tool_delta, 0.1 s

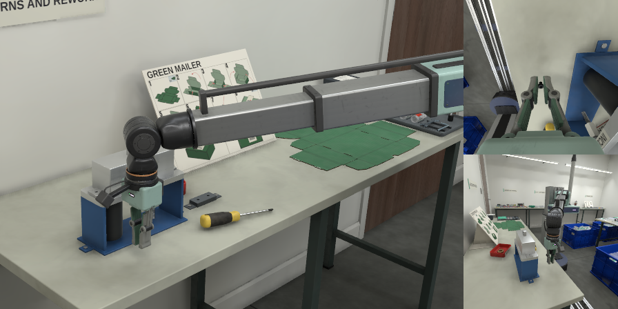R -154 741 1334, 0 100 0, -73 0 68, 9. Camera 1581, 2 38 93, 100 -5 0

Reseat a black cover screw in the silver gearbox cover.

R502508429500500500491
